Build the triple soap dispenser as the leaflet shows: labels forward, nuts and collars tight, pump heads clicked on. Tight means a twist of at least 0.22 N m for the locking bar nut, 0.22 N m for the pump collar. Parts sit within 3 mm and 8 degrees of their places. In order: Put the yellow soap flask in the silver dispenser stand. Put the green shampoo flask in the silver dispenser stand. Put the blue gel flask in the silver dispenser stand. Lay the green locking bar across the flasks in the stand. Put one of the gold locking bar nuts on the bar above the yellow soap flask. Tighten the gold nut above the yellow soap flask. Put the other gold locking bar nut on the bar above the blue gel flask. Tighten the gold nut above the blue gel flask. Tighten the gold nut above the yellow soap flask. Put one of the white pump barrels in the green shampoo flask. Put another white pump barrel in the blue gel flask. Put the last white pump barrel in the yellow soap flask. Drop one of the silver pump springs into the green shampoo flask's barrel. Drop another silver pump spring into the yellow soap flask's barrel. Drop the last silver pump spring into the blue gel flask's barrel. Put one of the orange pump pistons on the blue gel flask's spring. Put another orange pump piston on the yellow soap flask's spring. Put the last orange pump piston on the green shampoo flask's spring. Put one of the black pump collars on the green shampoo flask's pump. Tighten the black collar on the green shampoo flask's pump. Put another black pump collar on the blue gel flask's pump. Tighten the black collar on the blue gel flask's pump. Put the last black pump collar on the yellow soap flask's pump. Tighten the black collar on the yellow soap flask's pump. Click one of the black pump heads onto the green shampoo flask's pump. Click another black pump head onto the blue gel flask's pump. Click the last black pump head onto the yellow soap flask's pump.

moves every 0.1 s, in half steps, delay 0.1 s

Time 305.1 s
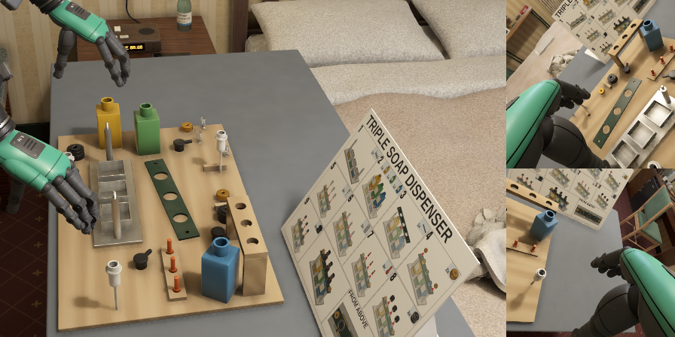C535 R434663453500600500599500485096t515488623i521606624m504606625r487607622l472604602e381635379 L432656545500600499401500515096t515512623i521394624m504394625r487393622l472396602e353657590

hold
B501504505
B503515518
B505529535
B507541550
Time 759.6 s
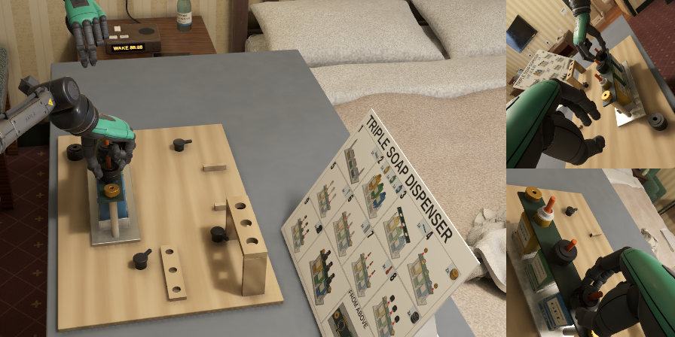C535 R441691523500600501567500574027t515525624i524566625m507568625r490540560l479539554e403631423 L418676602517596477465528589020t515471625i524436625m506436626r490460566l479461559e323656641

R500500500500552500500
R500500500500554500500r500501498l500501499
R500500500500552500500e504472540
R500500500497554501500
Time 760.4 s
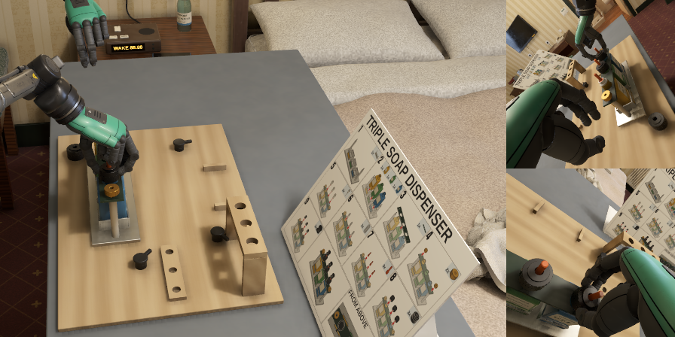C535 R442691523500600501600500508027t514525624i524566625m507568625r490542556l478541551e405621438 L418676602517596477465528589020t515471625i524436625m506436626r490460566l479461559e323656641

R498500499500524500500
R500500500500524500500
R500500500499524502500
R500500500499522502500
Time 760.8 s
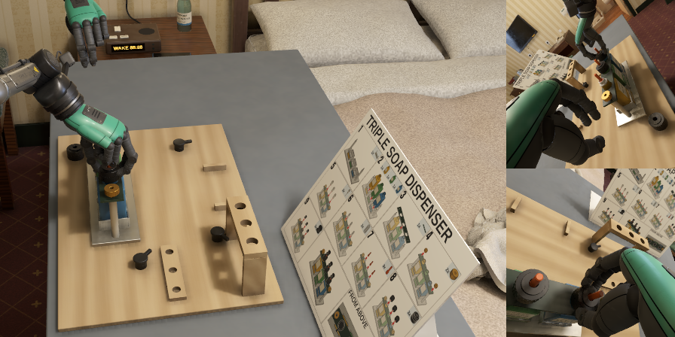C535 R442691524500600501599500489027t514525624i524566625m507568625r490542556l478541551e405620443 L418676602517596477465528589020t515471625i524436625m506436626r490460566l479461559e323656641

R500500500500522500500
R498500499500524500500t503518495i498492498m499490497r500501499l500501500e500492527
R498500499500524500500t504521494i498491497m499489496
R498500499500524500500t505523493i498489497m499488496
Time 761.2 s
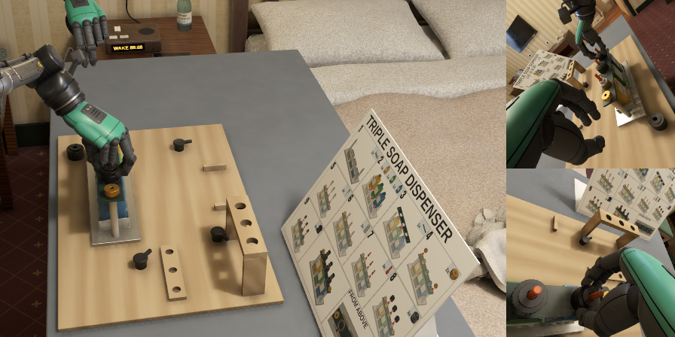C535 R442691524500600501596500473027t514525624i524566625m507568625r490543556l478541551e406618448 L418676602518596477465528589020t515471625i524436625m506436626r490460566l479461559e323656641

R498500499500524500500
R500500500499524502500m499487495
R498500499499524502500i498490497
R498500499500524500500
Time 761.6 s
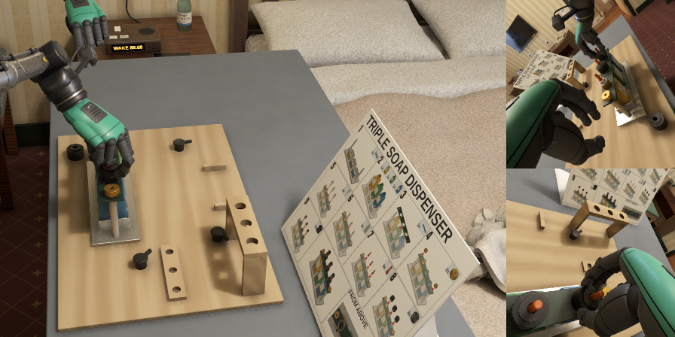C535 R442691524500600500590500457026t512526624i524565625m507568625r490543556l478542551e406618453 L418676602517596477465528589020t515471625i524436625m506436626r490460566l479461559e323656641

R499500497500524500500
R499500497500524500500t508522493
R497500496499516502500
Re496494507
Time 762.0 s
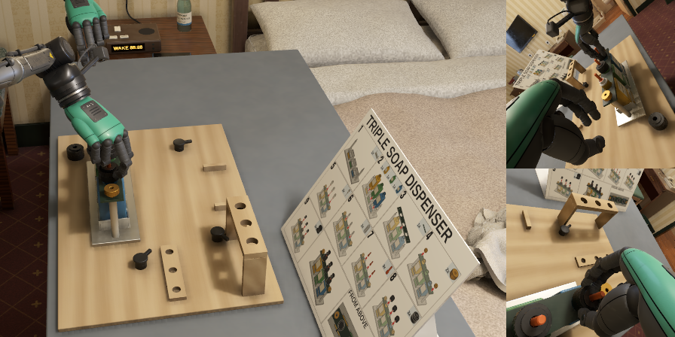C535 R442691524500600500582500443025t512526624i524564625m507569625r490543556l478542551e407618457 L418676603517596477465528589020t515471625i524436625m506436626r490460566l479461559e323656641

R497500496500502500500t510522494m499486495
R498498499500500500500
hold
hold
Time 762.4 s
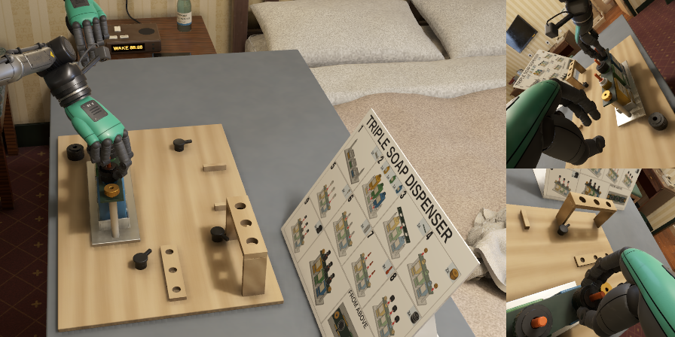C535 R442691524500600500582500443025t513526624i524564625m507569625r490543556l478542551e406618458 L418676602517596477465528589020t515471625i524436625m506436626r490460566l479461559e323656641

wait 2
Rt507518495i499493498m499488496
Rt503507499i499497500m499495499
Rt500499500i500501500m500501500
Rt500499500i500501500
Rt500499500i500502500m500502500
Rt500498500i500502500m500502500
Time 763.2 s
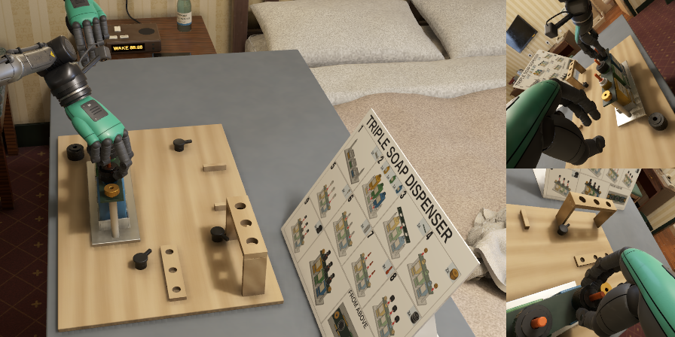C535 R442691524500600500582500442029t514524624i524566625m507571625r490543556l478542551e406618458 L418676602517596477465528589020t515471625i524436625m506436626r490460566l479461559e323656641

Rt500495500i500506500m500505500r500500501l500500501
Rt501495500i499507500m500504500r500498504l501498503
Rt501497500m500501500r500499503l500499503
Rr500498506l501498505
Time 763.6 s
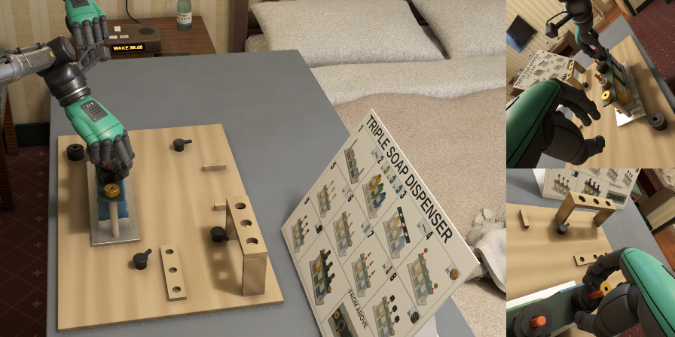C535 R442691524500600500582500442039t514520624i524573625m507575626r490542558l478541553e406618458 L418676602517596477465528589020t515471625i524436625m506436626r490460566l479461559e323656641

Rr500500504l500499503
Rr500500504l500500503
Rr500500502l501500502
Rr500500502l501500502
hold
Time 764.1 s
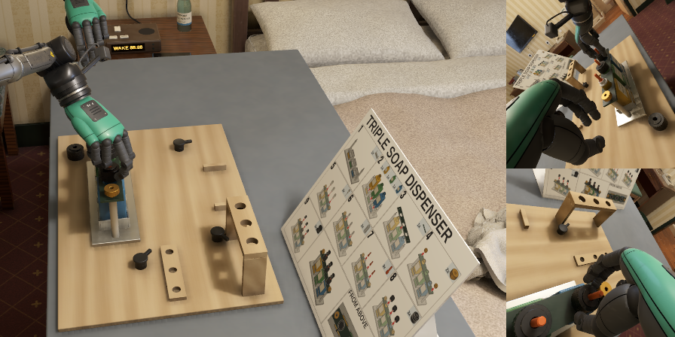C535 R442691524500600500582500442040t514519624i523574625m507574625r490541564l478539558e406618458 L418676602517596477465528589020t515471625i524436625m506436626r490460566l479461559e323656641

Rt501498500i500502500m500502500r500500501l500500501
R500490500t501495500i500505500m500505500r500499501
R498478499
R495462504500498500500t500497500
R492452512500494500500
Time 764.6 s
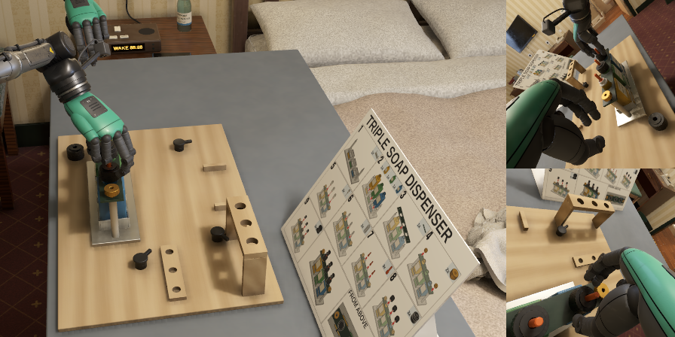C535 R442688524500600500582500443048t515515624i523579625m507579626r490540566l478539559e406617458 L418676602517596477465528589020t515471625i524436625m506436626r490460566l479461559e323656641

R484450530500488500500
R475454548500480500500
R464470569500472500500
R453484586501464498500
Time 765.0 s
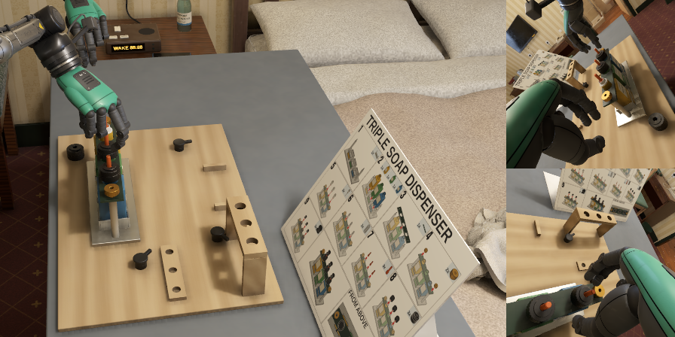C535 R438678531500600500588500452049t515515624i523579625m507579626r490540566l478539559e404614460 L418676602517596477465528589020t515471625i524436625m506436626r490460566l479461559e323656641

R449496595501460498500e491496556
R448500597500460500500e489498557
R449506595500460500500e492506559
R451518592502460501500e496514556
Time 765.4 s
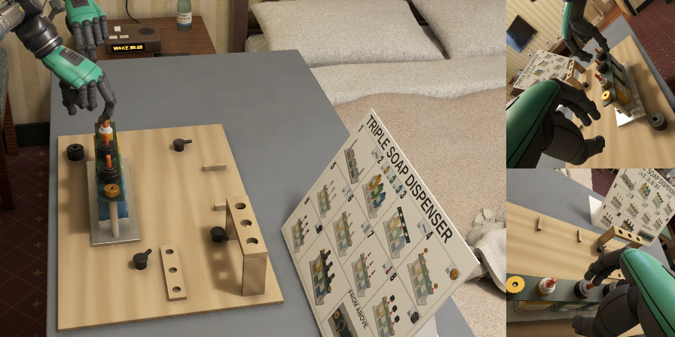C535 R427677552500600500598500479049t515515624i523579625m507579626r490540566l478539559e402614471 L418676602517596477465528589020t515471625i524436625m506436626r490460566l479461559e323656641

R454532589502462501500e504528554
R457546584503464499500e522556554
R462560575503468499500e533578549
R467570564503472499500e533588544
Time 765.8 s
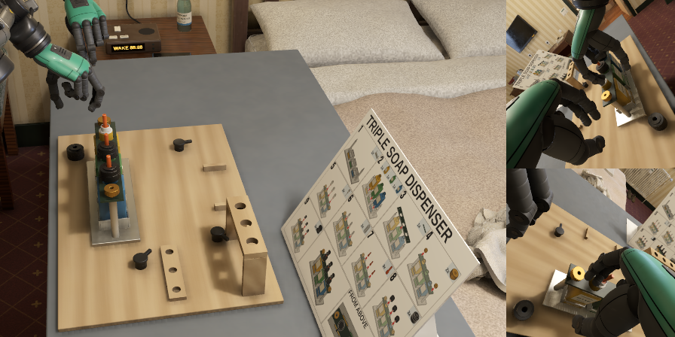C535 R418685570500600500600500506049t515515624i523579625m507579626r490540566l478539559e403620484 L418676602518596477465528589020t515471625i524436625m506436626r490460566l479461559e323657641

R474578550502480501500e529592540
R480578535502486501500e525590526
R488572519501492498500e520578515
R496562507501496498500e515564506
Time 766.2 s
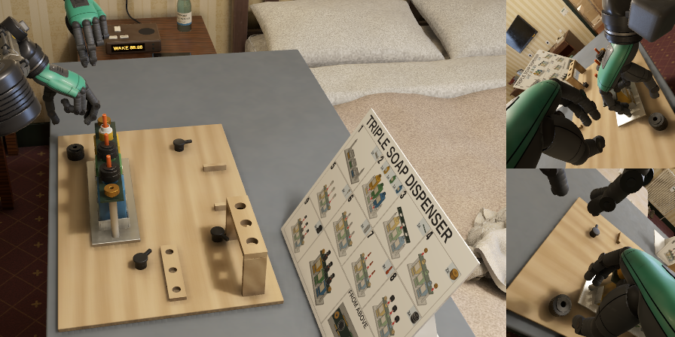C535 R412701580500600500598500520049t515515624i523579625m507579626r490540566l478539559e409639492 L418676602518596477465528589020t515471625i524436625m506436626r490460566l479461559e323656641

R499546502e510548503
R500530500e506534501
R500514500
R500504500
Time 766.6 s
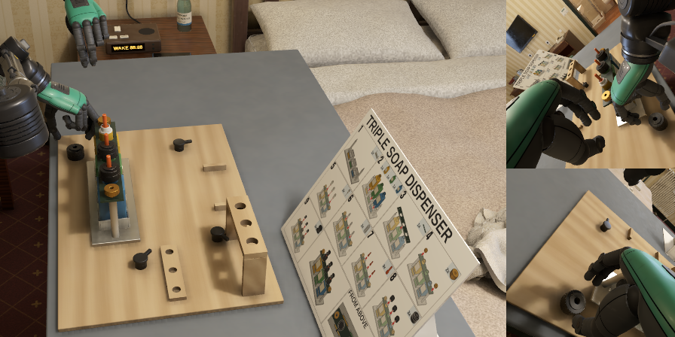C535 R412710581500600500598500521049t515515624i523579625m507579626r490540566l478539559e411650494 L418676602518596477465528589020t515471625i524436625m506436626r490460566l479461559e323656641

hold
hold
R498510499t500503500i500499500m499498500e503512499
R500520500t500508499i500497500m499496499r500500499l501500499e504528502
R499530502t500501500i500499500m500499500r500500501l501500500e504540500
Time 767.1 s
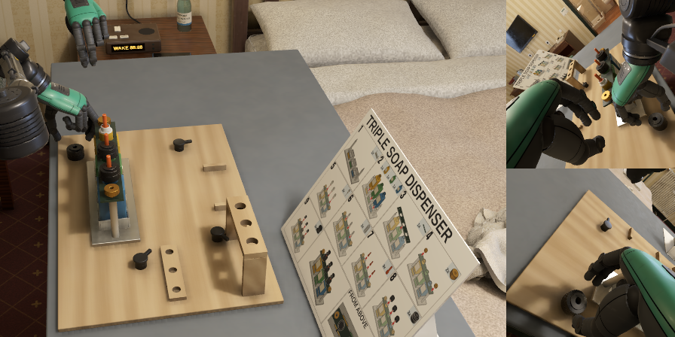C535 R412711581501600500598499521049t515515624i523579625m507579626r490540566l478539559e411651494 L418676602518596477465528589020t515471625i524436625m506436626r490460566l479461559e323656641

R499534502e503544499
R498532499r500500501l500500501e503540499
R500520500e501528498
R500510500
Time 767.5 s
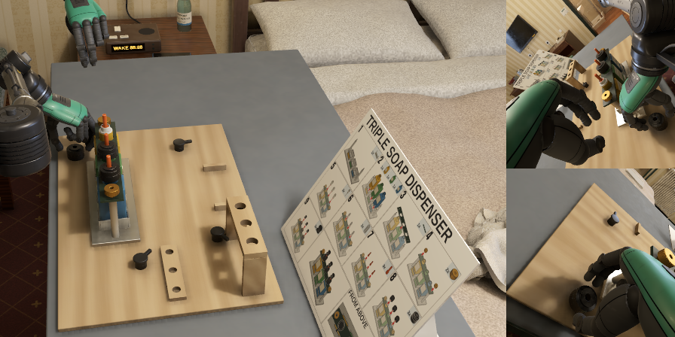C535 R412717581500600500598500521046t515517624i523578625m506577625r490540567l479539559e412660494 L418676602518596477465528589020t515471625i524436625m506436626r490460566l479461559e323656641

hold
hold
Rt500503500i500498500m500497500
Rt500505500i500495500m500495500
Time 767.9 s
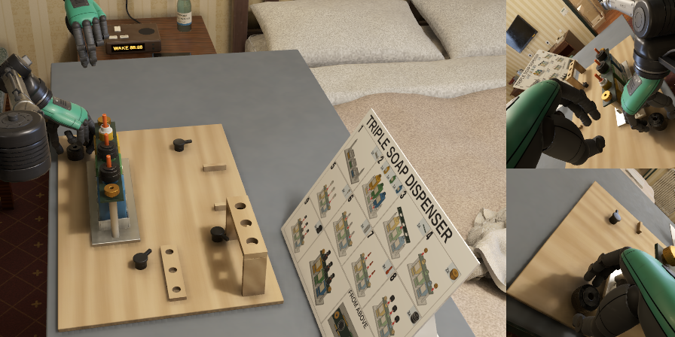C535 R412719581501600500598499521046t515516624i524578625m507578625r490540567l479539560e412661494 L418676602518596477465528589020t515471625i524436625m506436626r490460566l479461559e323656641

Rt500505500m500495500
Rt500504500i500495500m500495500
Rt500504500i500495500m500495500
Rt500504500i500495500m500495500
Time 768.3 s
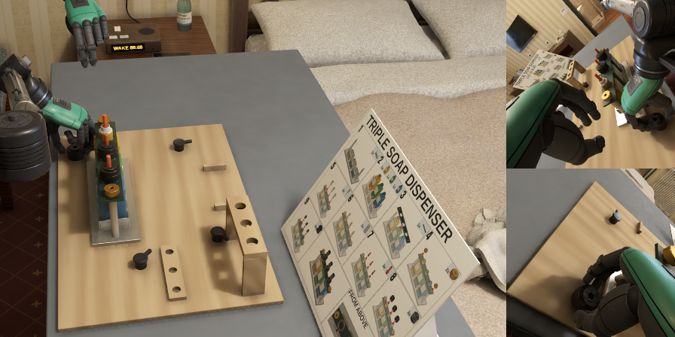C535 R412719581501600500598499521036t515521624i523573625m506572625r490540567l479539560e412661494 L418676602517596477465528589020t515471625i524436625m506436626r490460566l479461559e323656641

Rt500504500i500495500m500494500
Rt500499500i500495500m500499500
Ri500495500m500500499
Rt500504500i500499500m500497499
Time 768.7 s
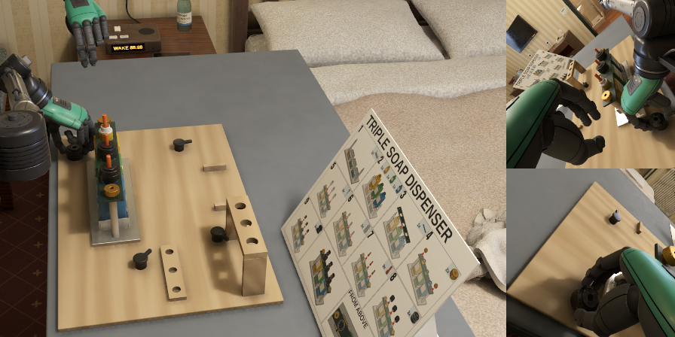C535 R412719581501600500598499521030t515523625i524567625m507568626r490540567l479539560e412661494 L418676602517596477465528589020t515471625i524436625m506436626r490460566l479461559e323656641

Rt501510498i500499499m500495498r500500498l500500499
Ri500500499m500495499r500500497l500500497
Rt501509498i499498499r500500497l501500497
Rt500509498i499497499m499494498r500500497
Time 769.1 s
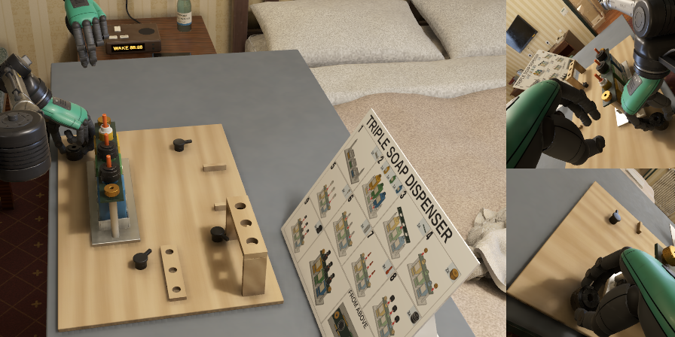C535 R412719581501600500598499521028t516524624i524566625m507568625r490540565l478539558e412661494 L418676602518596477465528589020t515471625i524436625m506436626r490460566l479461559e323656641

Rr500500497l501501498
Rr500500497l500500498
hold
Rr500500497l500500498
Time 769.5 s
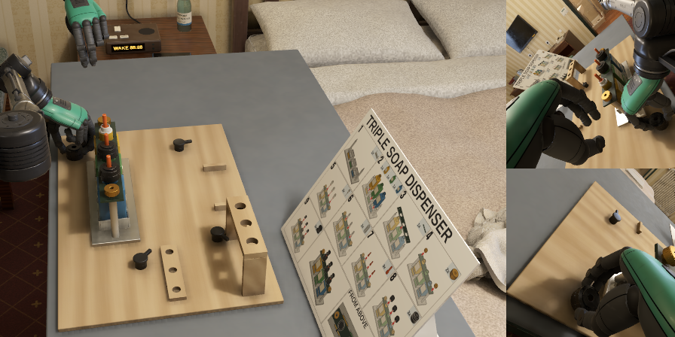C535 R412719581501600500598499521028t516524624i523566625m506567625r490540561l479540555e412661494 L418676602517596477465528589020t515471625i524436625m506436626r490460566l479461559e323656641

hold
hold
Rr500501498l500501498
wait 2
Rt499508499r500502499l500501499
hold
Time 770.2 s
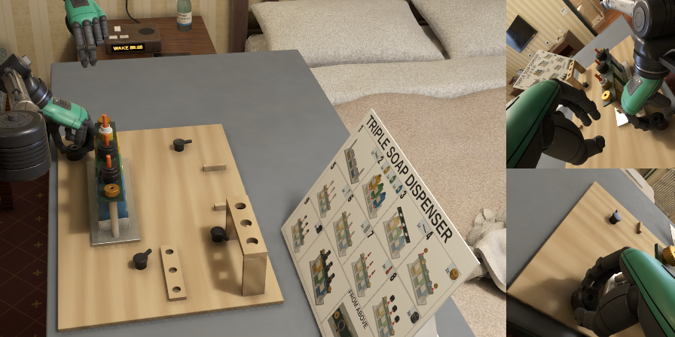C535 R412719581501600500598499521028t516524624i523566625m506567625r490541557l478541552e412661494 L418676602517596477465528589020t515471625i524436625m506436626r490460566l479461559e323656641

hold
hold
hold
R500490500
R500476500500498500500e503504495
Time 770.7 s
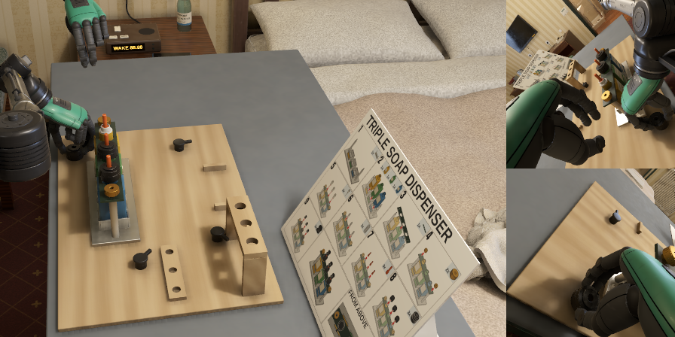C535 R412719581501600500598499521028t515524625i523566625m506567625r490542556l478542551e412661494 L418676602518596477465528589020t515471625i524436625m506436626r490460566l479461559e323656641

R501460498500494500500
R503448495500488500500
R507438490500474500500
R511436488500462500500
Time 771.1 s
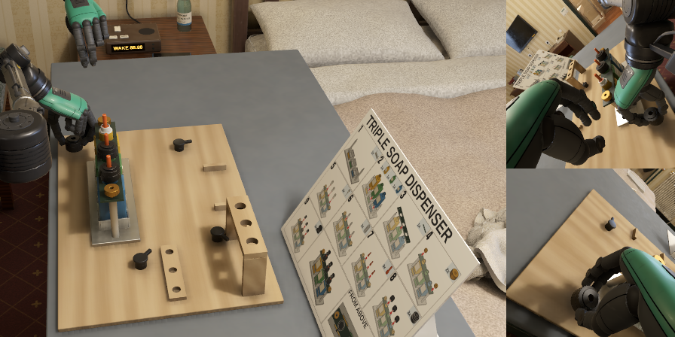C535 R412711580501600500597499525028t515524625i523566625m506567625r490542556l478542551e413660492 L418676602517596477465528589020t515471625i524436625m506436626r490460566l479461559e323656641

R515440483500450500500t500509498
R519446481500442500500e522482430
R521450477502438501500t500510498e520486427
R521452477502436501500t500511497i500497499m500493498r499501499
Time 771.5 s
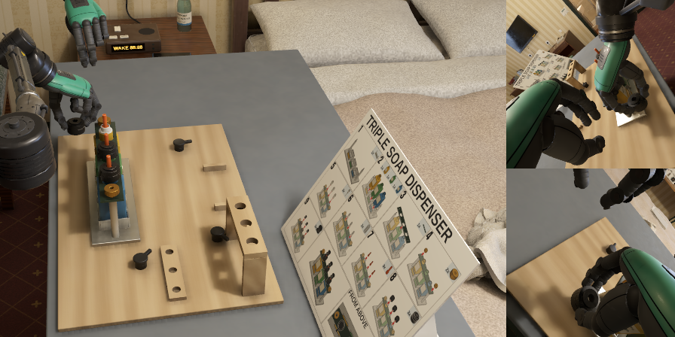C535 R415699577501600500582499557028t515524625i523566625m506567625r490542556l478542551e417655480 L418676602518596477465528589020t515471625i524436625m506436626r490460566l479461559e323656641

R520454479500436500500t500512497i500496499
R520456479500436500500
R521460477500436500500
R523464478500434500500m500492497
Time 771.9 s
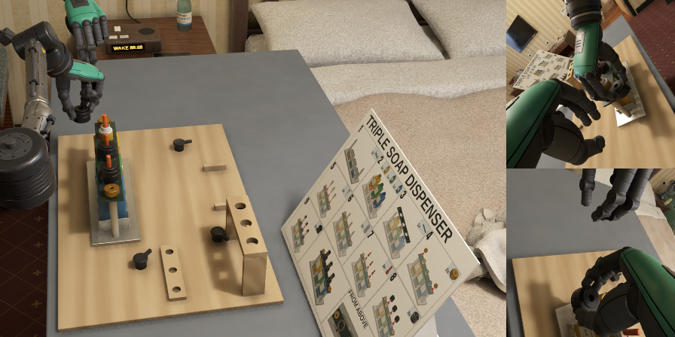C535 R420689573501600500548499588027t515525624i524566625m506568625r490543556l478542551e420655468 L418676602518596477465528589020t515471625i524436625m506436626r490460566l479461559e323656641

R522468480500434500500
R523470478499436502500
R521472477499436502500
R520474479500434500500
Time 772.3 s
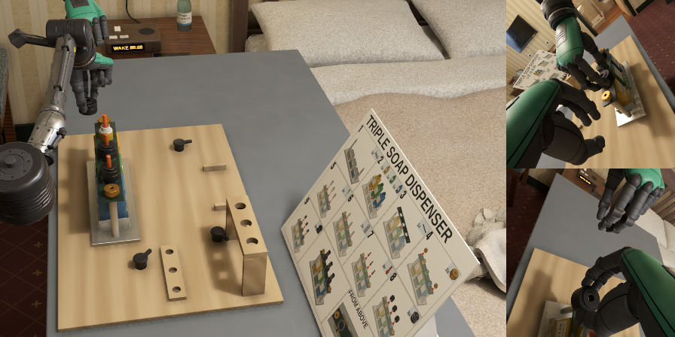C535 R424682568500600500503500600027t515525624i524566625m506568625r490543556l478542551e420659464 L418676602518596477465528589020t515471625i524436625m506436626r490460566l479461559e323656641

R522476480500434500500e497498528
R522480480500436500500e496492534
R522486480500438500500e494492542
R521492481500438500500e490492549
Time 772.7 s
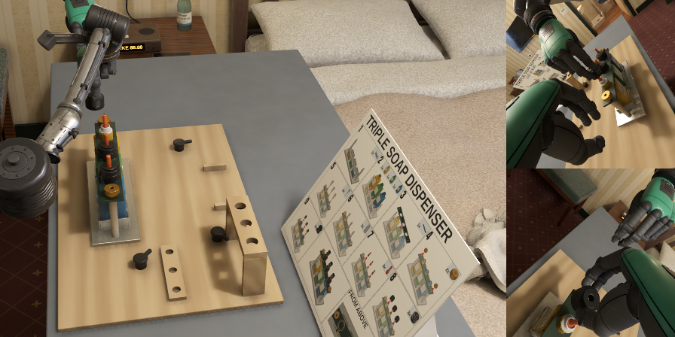C535 R429677563499600500457500590027t515525624i524566625m506568625r490543556l478542551e420659469 L418676602518596477465528589020t515471625i524436625m506436626r490460566l479461559e323656641

R517498484500446500500e490490546
R514502487501458498500e492488537
R509504491499472497500
R505506494498484499500
